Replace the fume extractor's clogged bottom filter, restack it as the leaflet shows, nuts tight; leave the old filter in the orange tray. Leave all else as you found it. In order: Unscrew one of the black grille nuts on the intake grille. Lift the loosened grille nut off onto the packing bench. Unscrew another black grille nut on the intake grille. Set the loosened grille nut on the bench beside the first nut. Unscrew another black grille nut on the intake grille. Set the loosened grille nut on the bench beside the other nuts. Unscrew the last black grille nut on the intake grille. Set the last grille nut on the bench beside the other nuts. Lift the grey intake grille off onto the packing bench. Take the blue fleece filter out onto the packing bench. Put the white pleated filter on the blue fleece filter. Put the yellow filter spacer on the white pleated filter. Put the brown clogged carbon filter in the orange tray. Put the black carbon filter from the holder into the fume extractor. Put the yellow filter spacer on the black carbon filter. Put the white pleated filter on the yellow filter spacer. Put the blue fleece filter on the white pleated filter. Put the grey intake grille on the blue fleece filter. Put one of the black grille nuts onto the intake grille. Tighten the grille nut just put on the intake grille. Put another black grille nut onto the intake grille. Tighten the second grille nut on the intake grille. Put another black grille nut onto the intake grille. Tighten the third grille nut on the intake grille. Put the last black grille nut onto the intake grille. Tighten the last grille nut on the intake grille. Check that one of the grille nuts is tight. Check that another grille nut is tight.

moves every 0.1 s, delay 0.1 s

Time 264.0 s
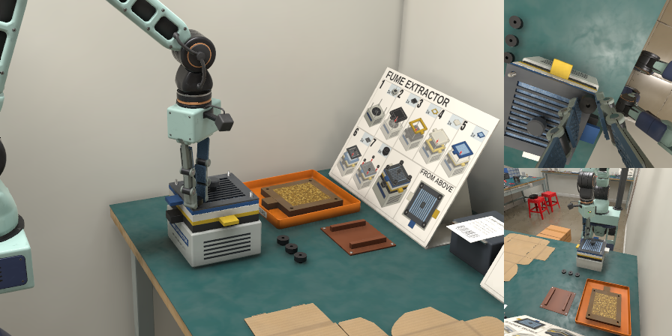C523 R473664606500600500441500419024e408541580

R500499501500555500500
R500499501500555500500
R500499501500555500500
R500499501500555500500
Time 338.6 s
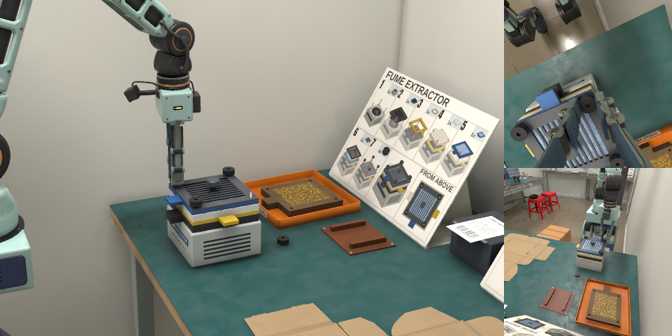C523 R462664633500600500485500599024e407542587

R500498501500555499500
R500498501500555500500
R500498501500555500500
R500498501500555500500
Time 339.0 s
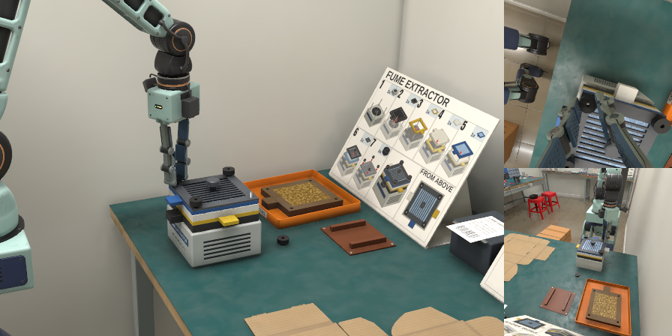C523 R462664633500600500564500577024e405542589

R500498501500556500500
R500498501501554500500
R500498501501555500500
R500498501500554500500
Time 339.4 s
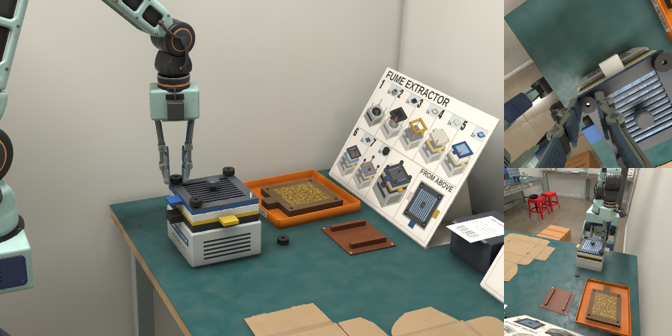C523 R462664633500600500600500504024e404542591

R500498501500550500500
R500498501500531500500
R500498501500511500500
hold
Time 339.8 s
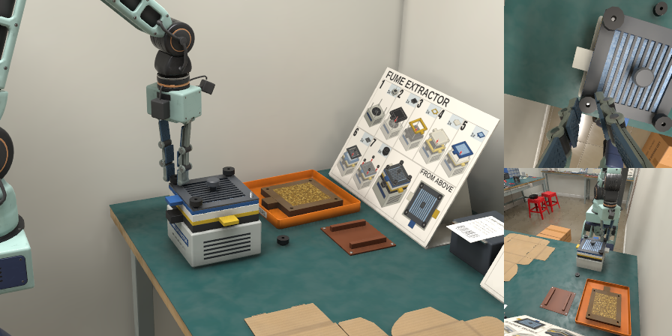C523 R462664633500600500580500440024e402542593

hold
R500498501500476500511
R500498501500453500500
R500499501501444500500
